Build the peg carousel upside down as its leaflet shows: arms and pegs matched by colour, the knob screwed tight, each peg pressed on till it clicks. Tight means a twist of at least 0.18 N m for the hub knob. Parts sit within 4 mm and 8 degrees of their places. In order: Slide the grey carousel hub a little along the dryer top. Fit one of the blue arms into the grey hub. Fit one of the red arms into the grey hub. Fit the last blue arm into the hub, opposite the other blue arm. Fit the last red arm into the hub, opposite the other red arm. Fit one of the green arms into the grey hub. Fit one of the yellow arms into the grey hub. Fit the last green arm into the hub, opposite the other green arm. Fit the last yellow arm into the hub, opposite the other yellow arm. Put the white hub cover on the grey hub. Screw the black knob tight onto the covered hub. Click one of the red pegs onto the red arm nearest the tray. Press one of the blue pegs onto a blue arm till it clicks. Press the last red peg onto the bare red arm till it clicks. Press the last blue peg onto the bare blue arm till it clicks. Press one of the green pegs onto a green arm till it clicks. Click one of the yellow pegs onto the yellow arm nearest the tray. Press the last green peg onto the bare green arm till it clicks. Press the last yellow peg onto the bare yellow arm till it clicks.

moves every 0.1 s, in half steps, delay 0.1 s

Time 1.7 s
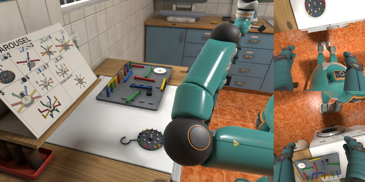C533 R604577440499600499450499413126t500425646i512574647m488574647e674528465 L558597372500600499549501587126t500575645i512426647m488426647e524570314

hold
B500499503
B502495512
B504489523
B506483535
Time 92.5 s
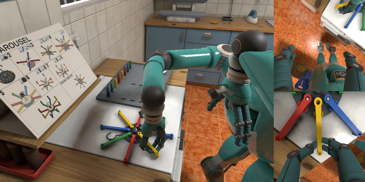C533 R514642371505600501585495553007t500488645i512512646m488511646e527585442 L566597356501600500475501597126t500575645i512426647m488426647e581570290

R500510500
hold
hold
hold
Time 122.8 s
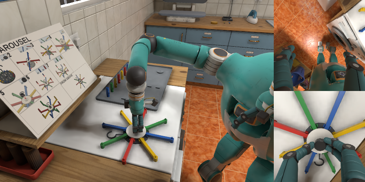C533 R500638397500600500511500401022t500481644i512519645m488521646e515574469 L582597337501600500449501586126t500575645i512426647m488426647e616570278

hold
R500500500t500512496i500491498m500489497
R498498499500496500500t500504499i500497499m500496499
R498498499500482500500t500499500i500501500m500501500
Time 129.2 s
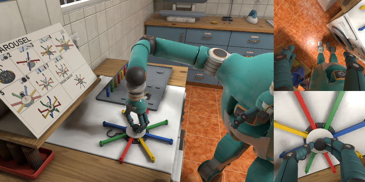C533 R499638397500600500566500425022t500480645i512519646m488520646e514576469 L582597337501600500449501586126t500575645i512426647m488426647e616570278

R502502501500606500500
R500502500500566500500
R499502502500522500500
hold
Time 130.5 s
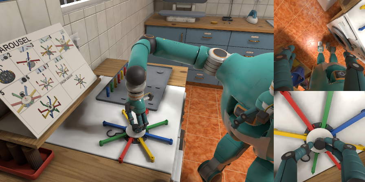C533 R499637397500600500567500426030t500476645i512522646m488523647e515576469 L582597337501600500449501586126t500575645i512426647m488426647e615570278

R498500499501384498500t500499500i500502500
R500500500501384498500t500499500i500502500m500501500
R500502500500386500500
R499500497500386500500t500499500e500498500
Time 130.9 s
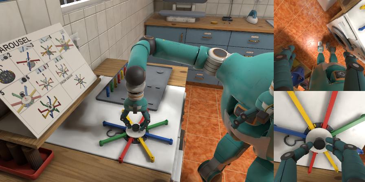C533 R499637397500600500600500505033t500474645i512524646m488525647e514577469 L582597337501600500449501586126t500575645i512426647m488426647e616570278

R501500498500386500500
R501498498500384500500
R500500500501386498500
R500500500501384498500
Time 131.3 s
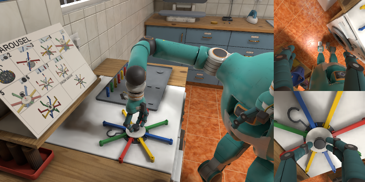C533 R499637397500600500560500580034t500474645i512525646m488525647e514577469 L582597337501600500449501586126t500575645i512426647m488426647e616570278

R500500500500386500500
R503500499500386500500e500498500
R503502499502386501500
R502500501500386500500
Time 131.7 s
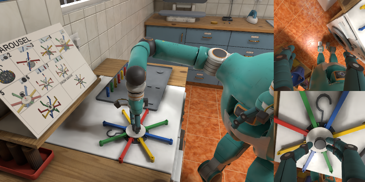C533 R499637396500600500478500598034t500474645i512525646m488525647e514579469 L582597337501600500449501586126t500575645i512426647m488426647e616570278

R502500501501384498500
R501500503501384498500
R500500500500386500500
R500500500500386500500e500500500
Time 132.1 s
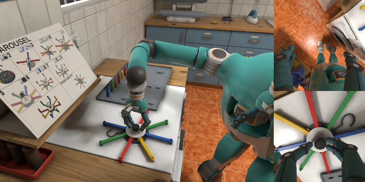C533 R499637397500600500411500546034t500474645i512525646m488525647e514580469 L582597337501600500449501586126t500575645i512426647m488426647e616570278

R502500501501384498500
R499500502501384498500
R499500502500386500500
R499500502500386500500e501500503
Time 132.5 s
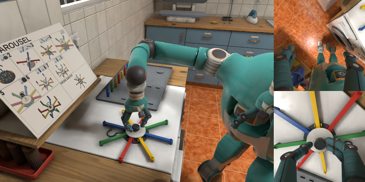C533 R499637397500600500408500461034t500474645i512525646m488525647e514581469 L582597337501600500449501586126t500575645i512426647m488426647e616570278

R499500502502384501500
R500500500503392499500
R500500500501432498500
hold
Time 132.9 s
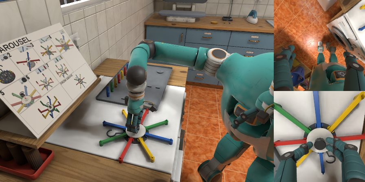C533 R499637397500600500464500407034t500474645i512525646m488525647e514582469 L582597337501600500449501586126t500575645i512426647m488426647e616570278

hold
R500502500500500500500
hold
Rt500504500i500497500m500496500
R500500500500506500500i500496500m500495500
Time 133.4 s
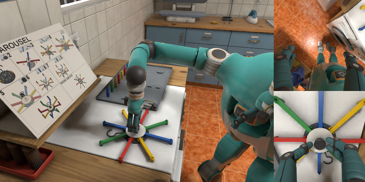C533 R499637397500600500468500405034t500474645i512525646m488525647e514582470 L582597337501600500449501586126t500575645i512426647m488426647e616570278

R500500500500514500500t500504500m500495500
R501502498500536500500t500504500i500496500m500496500
R503504499500560500500t500504499m500496499
R502504501499582502500t500511496i500493498m500491497e502492501
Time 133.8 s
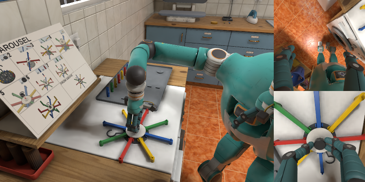C533 R499637397500600500455500411026t500478645i512521646m488521647e514582469 L582597337501600500449501586126t500575645i512426647m488426647e616570278

R500506500499602502500t500514495i500491497m500488496
R501504498500612500500t500514495i500490497
R501504498500612500500t500512496
R501504498500612500500t500513495i500490497m500488496
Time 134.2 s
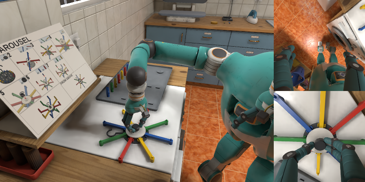C533 R500638397500600500407500463022t500480644i512519646m488520646e514581469 L582597337501600500449500586126t500575645i512426647m488426647e616570278

R501504498500614500500t500514495i500489497m500487496e500494500
R500504500500612500500m500486496
R500502500499612502500
R500504500499612502500m500487496
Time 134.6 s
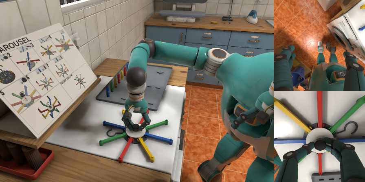C533 R499638397500600500411500545022t500480644i512519646m488520646e514580469 L582597337501600500449501586126t500575645i512426647m488426647e616570278

R502504501498612499500i500490497e501490498
R502504501498612499500t500513496m500488496
R500504500500614500500
R500504500500614500500t500512496i500491497
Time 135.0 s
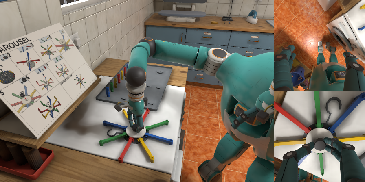C533 R499638396500600500475500597022t500480645i512519646m488520646e514579469 L582597337501600500449501586126t500575645i512426647m488426647e616570278

R500504500500612500500m500489497
R500504500500612500500t500511496
R500504500500612500500i500492497e500494500
R500504500499614502500m500490497
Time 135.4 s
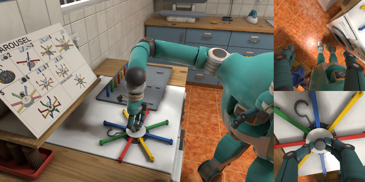C533 R499638397500600500557500582022t500480645i512519646m488520646e514579469 L582597337501600500449501586126t500575645i512426647m488426647e616570278

R500504500499614502500
R500504500500612500500
R500504500500612500500e502490501
R500504500499612502500
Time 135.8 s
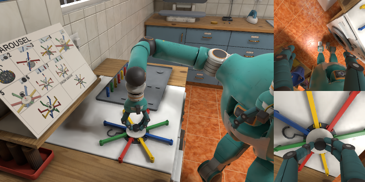C533 R499638397500600500599500511022t500480645i512519646m488520646e514578469 L582597337501600500449501586126t500575645i512426647m488426647e615570278

R500504500499612502500
R502504501500612500500
R502504501500614500500
R500504500499612502500t500513496i500491498m500489497e500494500
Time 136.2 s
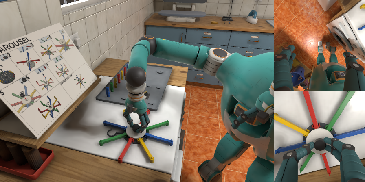C533 R499638397500600500574500433022t500480645i512519646m488520646e514576469 L582597337501600500449501586126t500575645i512426647m488426647e616570278

R500504500499604502500
R499504502500566500500
R499504502
R499504502500504500500t500511496
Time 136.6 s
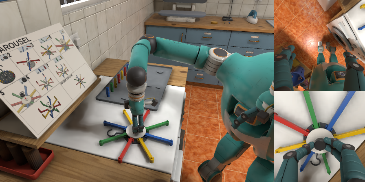C533 R499638397500600500513500401022t500480645i512519646m488520646e514576469 L582597337501600500449500586126t500575645i512426647m488426647e616570278

hold
Rt500510496i500493497m500490497
Rt500508497i500495498m500493498
R500502500t500503499i500498499m500498499
R500500500501496498500t500499500i500501500m500501500
R500500500501480498500t500498500i500502500m500502500
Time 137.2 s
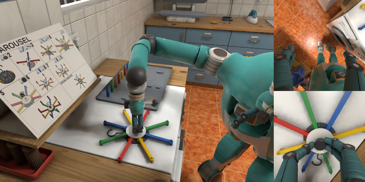C533 R499638397500600500511500401023t500480645i512520646m488520646e515576469 L582597337501600500449501586126t500575645i512426647m488426647e616570278

R500498500500460500500t500497500i500503500m500503500
R498496499500428500500t500497500i500503500m500503500
R498496499500398500500t500497500m500503500e498500499
R498498499501386498500
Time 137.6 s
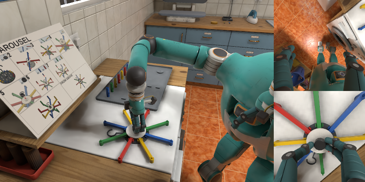C533 R499638397500600500541500409029t500477645i512523646m488523646e514576469 L582597337501600500449501586126t500575645i512426647m488426647e616570278

R500498500501384498500i500502500
R500500500501384498500t500499500
R498500499500384500500i500501501e500498500
R499500497500382500500
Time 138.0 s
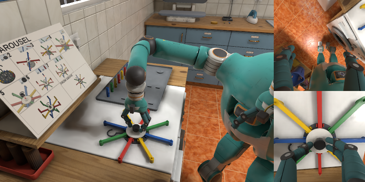C533 R499637397500600500596500473033t500475645i512525646m488525647e514577469 L582597337501600500449501586126t500575645i512426647m488426647e616570278

R501500498500382500500
R500502500501382498500
R500500500501384498500
R501500498500384500500
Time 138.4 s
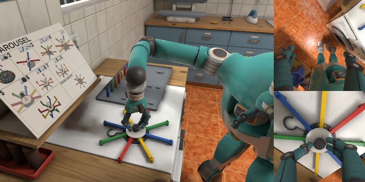C533 R499637397500600500581500558034t500474645i512525647m488525647e514578469 L582597337501600500449501586126t500575645i512426647m488426647e616570278

R501500498500382500500e500498500
R502500501500382500500
R502500501500384500500
R500500500500384500500
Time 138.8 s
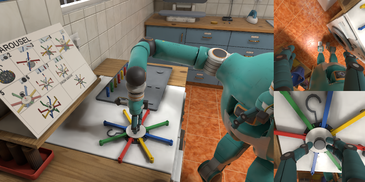C533 R499637396500600500506500600034t500474645i512525647m488525647e514579469 L582597337501600500449501586126t500575645i512426647m488426647e616570278

R500502500503382499500
R502500501503384499500
R503500499501384498500e501498503
R502500501501384498500
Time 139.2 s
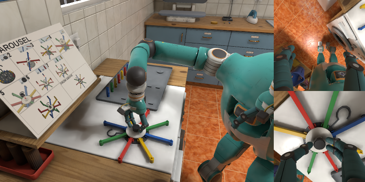C533 R499637397500600501427500568034t500474645i512525647m488525647e514581469 L582597337501600500449501586126t500575645i512426647m488426647e616570278

R499500502500384500500
R500500500500384500500
R499500502501384498500
R499500502501382498500
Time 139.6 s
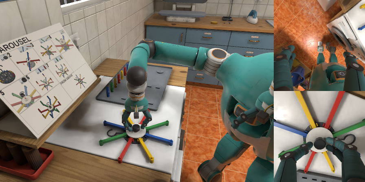C533 R500637397500600500401500487034t500474645i512525647m488525647e514581469 L582597337501600500449501586126t500575645i512426647m488426647e616570278

R500500500501392498500e501498503
R500500500500432500500
R500500500500476500500
hold
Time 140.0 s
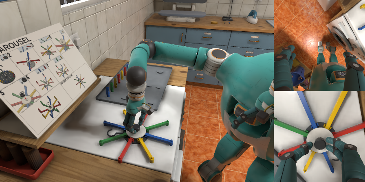C533 R500637397500600500436500424034t500474645i512525647m488525647e514581469 L582597337501600500449501586126t500575645i512426647m488426647e616570278

hold
R500500500500506500500t500503501i500495500m500496500
R501500498500516500500t500511501i500489500m500489500
R501502498500536500500t500505499i500495499m500495499
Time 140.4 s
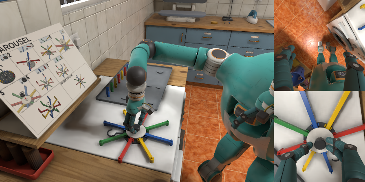C533 R500638397500600500435500424033t500474645i512524647m488525647e514581469 L582597337501600500449501586126t500575645i512426647m488426647e616570278

R501504498500558500500t500501500i500499500m500500499
R501506498499584502500t500510496i500493497m500492497
R500506500499606502500t500520492i500486495m500484495
R500506500500614500500t500526488i500481492m500479493e500496500
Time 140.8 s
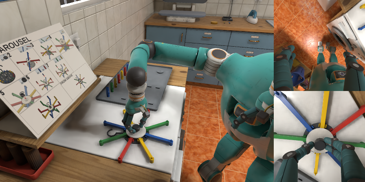C533 R500638396500600500409500458024t500479645i512519647m488521646e513582469 L582597337501600500449501586126t500575645i512426647m488426647e616570278

R500508500500616500500t500524489
R500508500500618500500
R500508500500618500500
R500510500500616500500e501492498
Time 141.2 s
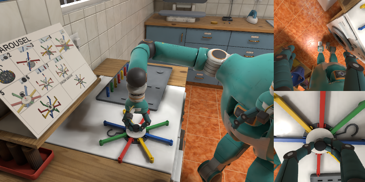C533 R500639396500600500409500543021t500481645i512518646m488520646e513581469 L582597337501600500449501586126t500575645i512426647m488426647e615570278

R500510500500614500500
R500510500500616500500
R502510501500616500500
R502508501499616502500
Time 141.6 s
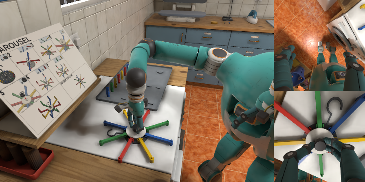C533 R499639396500600500475500597021t500481645i512518646m488520646e514580468 L582597337501600500449500586126t500575645i512426647m488426647e616570278

R502508501499616502500
R503508499498616499500e500496500
R503508499498608499500e500496500
R503508499500568500500e500500500
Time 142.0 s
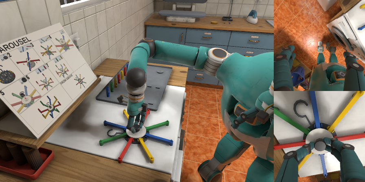C533 R499639396500600500559500581021t500481645i512518646m488520646e514579469 L582597337501600500449501586126t500575645i512426647m488426647e616570278

Re500500500
hold
hold
R500510500500500500500
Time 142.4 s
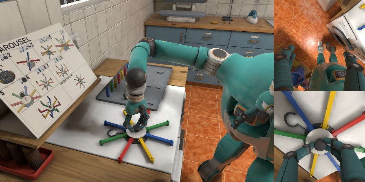C533 R499639396500600500580500559021t500481645i512518646m488520646e514579468 L582597337501600500449501586126t500575645i512426647m488426647e615570278

R500512500500506500500
R500516500500514500500
R500516500500522500500
R500518500500528500500
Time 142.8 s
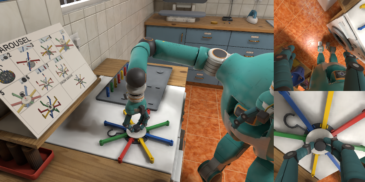C533 R499639396500600500584500555021t500481645i512518645m488520646e514579469 L582597337501600500449501586126t500575645i512426647m488426647e615570278

R500518500500530500500
R500518500501530498500
R500518500501530498500
R500518500500530500500
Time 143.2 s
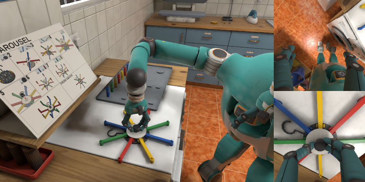C533 R499639396500600500594500535020t500481644i512518645m488519646e514579469 L582597337501600500449501586126t500575645i512426647m488426647e615570278

R500520500500532500500
R500520500500532500500
R500518500501530498500
R500518500501530498500
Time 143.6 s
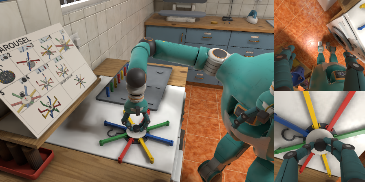C533 R499639396499600500599501512020t500481644i512518645m488519646e514579469 L582597337501600500449501586126t500575645i512426647m488426647e615570278

R500518500500532500500
R500518500500532500500
R500520500500532500500
R500518500501530498500
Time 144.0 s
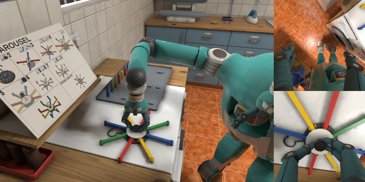C533 R499639397500600500599500488020t500481644i512518645m488519646e514579469 L582597337501600500449501586126t500575645i512426647m488426647e615570278

R500518500501530498500
R500518500500530500500
R500518500500524500500
R498518499501516498500
